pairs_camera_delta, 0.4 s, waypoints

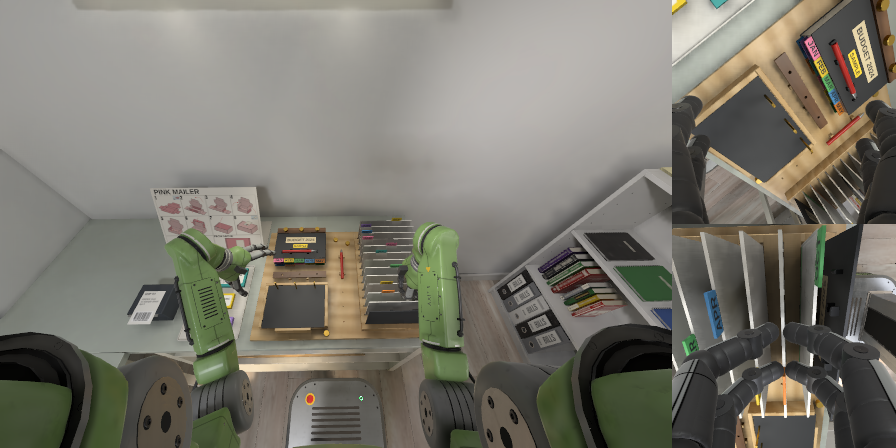R 221 199 692, 0 63 78, 2 78 -63, 3, tips 18 -11 146, 18 7 145, -18 8 145, -18 -8 145. L -258 145 711, 21 35 91, 53 -82 20, 126, tips 18 74 147, 18 -74 147, -18 -74 147, -18 74 147. Base. Camera 862, 0 -63 -77

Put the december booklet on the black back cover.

R: position x=+1 y=+23 z=+30 rotation rx=-0.2 ry=+0.3 rz=+0.4 grip=+6 thumb thumb_x=+0 thumb_y=-1 thumb_z=+1 index index_x=+0 index_y=+5 index_z=+2 middle middle_x=+0 middle_y=+5 middle_z=+2 ring ring_x=+0 ring_y=-5 ring_z=+2 | L: position x=+0 y=+0 z=+0
